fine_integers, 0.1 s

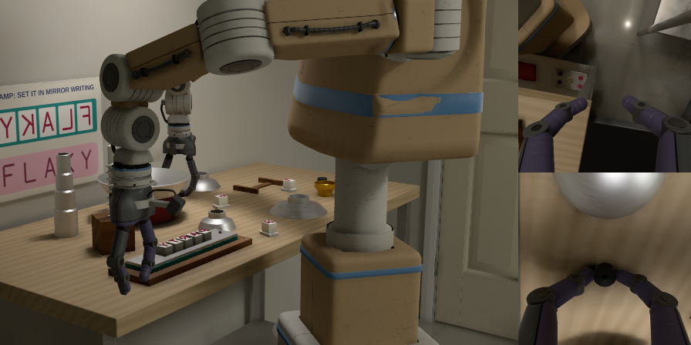R 235 -689 796, 0 -1 -100, -79 61 0, 24, tips 0 -20 146, 0 21 147. L 442 172 867, 0 0 -100, 58 81 0, 41, tips 0 29 146, 0 -28 146. Base. Camera 551 1327 1280, -25 -95 -21, -97 25 1
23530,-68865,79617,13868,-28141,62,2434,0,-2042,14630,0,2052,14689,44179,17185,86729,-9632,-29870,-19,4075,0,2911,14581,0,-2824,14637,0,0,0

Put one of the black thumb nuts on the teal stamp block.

23579,-68882,79594,13874,-28147,74,868,0,-1792,14481,0,1605,14491,44181,17161,86722,-9638,-29873,-26,4088,0,2897,14622,0,-2848,14671,1,3,0
